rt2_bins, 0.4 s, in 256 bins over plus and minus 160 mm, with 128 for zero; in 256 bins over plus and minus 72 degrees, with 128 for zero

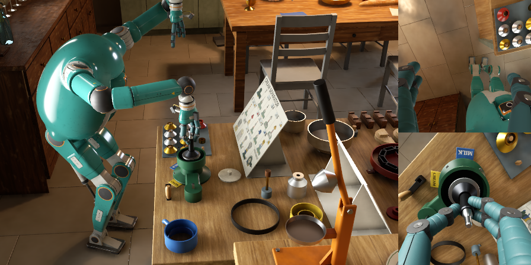R 578 -325 912, 3 4 -100, 35 94 5, 10, tips 0 -14 145, 12 13 146, -12 14 147. L 375 229 1115, 0 0 -100, 0 -100 0, 126, tips 0 75 145, 12 -74 147, -12 -74 147. Base. Camera 997 -1829 1871, -21 83 -51, 97 24 -2

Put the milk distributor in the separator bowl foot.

0 128 128 127 128 128 128 233 128 110 134 128 142 133 128 142 133 128 128 128 128 128 128 0 128 128 128 128 128 128 128 128 128 128 128 128
